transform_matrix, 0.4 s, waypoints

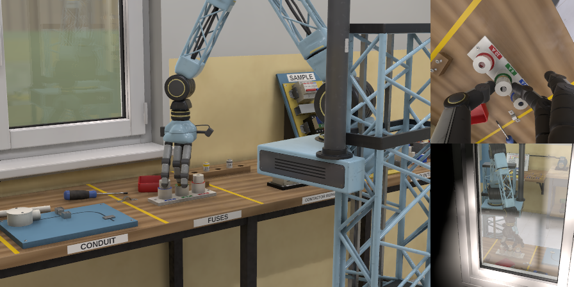R 533 199 77, -1 0 -100, -61 80 0, 28, tips 0 -24 175, 30 95 176, 0 27 177, -30 94 176. Camera -1005 1473 547, 72 -67 -18, -68 -73 0
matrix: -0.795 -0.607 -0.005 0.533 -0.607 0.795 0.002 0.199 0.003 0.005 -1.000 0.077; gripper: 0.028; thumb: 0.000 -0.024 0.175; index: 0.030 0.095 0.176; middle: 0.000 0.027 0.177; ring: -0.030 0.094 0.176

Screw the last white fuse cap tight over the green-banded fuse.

matrix: -0.992 0.129 -0.002 0.531 0.129 0.992 -0.006 0.198 0.001 -0.007 -1.000 0.077; gripper: 0.013; thumb: 0.000 -0.012 0.170; index: 0.030 0.094 0.176; middle: 0.000 0.006 0.170; ring: -0.030 0.095 0.176
